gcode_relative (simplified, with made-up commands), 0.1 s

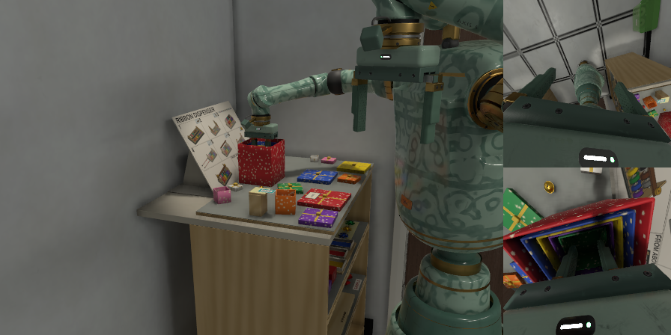R 455 -508 99, 1 -1 -100, 84 -54 1, 38. L 379 379 368, 1 0 -100, 50 -86 0, 110. Base. Camera 664 1003 502, -11 -95 -28, -99 12 -3

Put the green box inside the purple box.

T1 G91 G1 X-0.4 Y0.1 Z1.6
